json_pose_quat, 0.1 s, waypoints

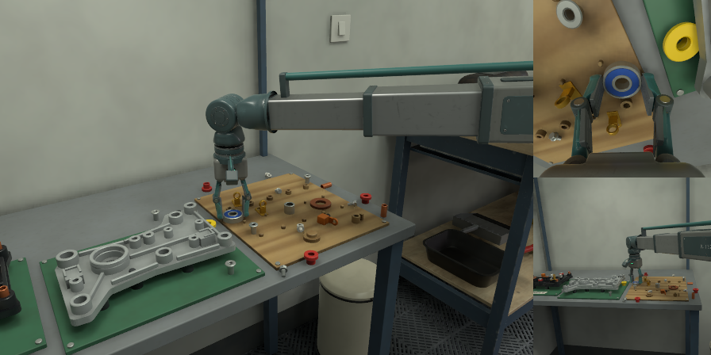R 515 -632 23, -1 0 -100, 91 -40 0, 46. Base. Camera 916 139 464, -50 -78 -38, -84 55 -1
{"arm": {"position": [0.515, -0.632, 0.023], "rotation": [0.001, -0.838, -0.546, 0.003], "gripper": 0.046}, "base": [0.000, 0.000, 0.000]}

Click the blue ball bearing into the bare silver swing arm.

{"arm": {"position": [0.534, -0.621, 0.073], "rotation": [0.002, -0.837, -0.547, 0.002], "gripper": 0.036}}
